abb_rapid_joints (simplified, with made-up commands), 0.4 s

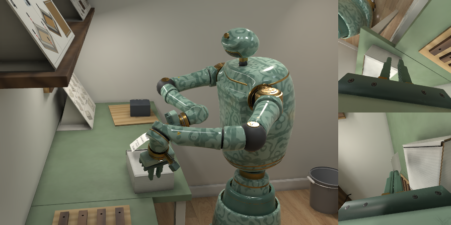R joints 93 -1 -102 110 63 -135 67, 510 70 169, 94 2 -35, -35 0 -94, 0. L joints 93 58 -82 79 137 -98 -25, 559 337 122, 1 -40 -92, 96 25 -10, 19. Torso joints 259. Base. Camera 781 1464 766, -22 -92 -33, -97 23 2
T_ROB_R: MoveAbsJ [93.3,-0.7,-101.8,110.0,63.4,-135.1,66.7], v10, fine, tool0;
T_ROB_R: g_MoveTo 0.0;
T_ROB_L: MoveAbsJ [93.1,58.1,-82.2,78.9,137.5,-98.2,-25.2], v10, fine, tool0;
T_ROB_L: g_MoveTo 18.7;
Set_torso [259.4];
Set_base [0.0,0.0,0.0];

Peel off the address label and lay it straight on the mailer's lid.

T_ROB_R: MoveAbsJ [93.3,-0.4,-101.9,110.2,63.3,-134.9,66.7], v150, fine, tool0;
T_ROB_L: MoveAbsJ [93.2,58.0,-82.3,79.0,137.4,-98.2,-25.0], v150, fine, tool0;
Set_base [-14.5,41.2,0.0];
